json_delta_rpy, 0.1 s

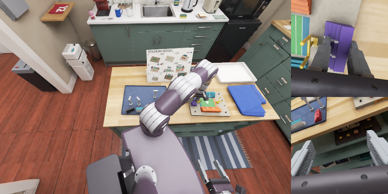R 251 -89 193, 29 87 -39, 90 -38 -19, 94. L 499 292 61, -6 -14 -99, -92 40 0, 32. Base. Head 67 60. Camera -48 45 854, 20 47 -86, 92 -38 0

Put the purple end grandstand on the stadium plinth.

{"left": {"position": {"x": 0.2, "y": 0.4, "z": -1.9}, "grip": 0.24}}
